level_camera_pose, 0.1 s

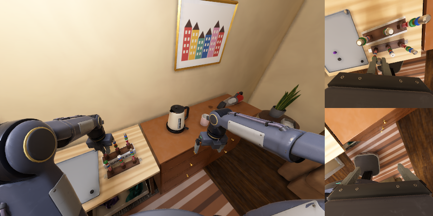R 232 505 318, 1 100 0, 100 -1 5, 110. L -316 561 345, 0 100 0, 99 0 14, 15. Base. Camera 1568, 0 60 80, 100 0 0
R558626329501600500600499505110 L421640336500600500599500514015 B500500500

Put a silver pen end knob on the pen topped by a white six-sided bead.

L432642338500600500597500523000
